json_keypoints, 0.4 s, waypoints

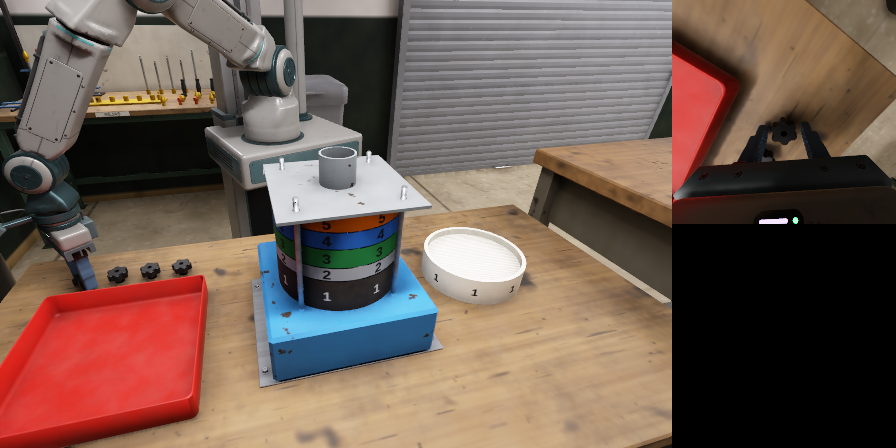R 210 -485 20, 0 0 -100, -95 -31 0, 48. Base. Camera 943 -386 461, -72 48 -50, 55 83 1
{"arm": {"points": [210.6, -484.5, 140.2, 242.6, -474.0, 20.1, 178.0, -495.4, 20.3]}, "base": [0.0, 0.0, 0.000]}

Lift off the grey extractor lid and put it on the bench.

{"arm": {"points": [231.4, -462.3, 227.0, 258.1, -442.9, 106.7, 202.7, -482.4, 107.3]}, "base": [-0.1, 0.0, 0.000]}
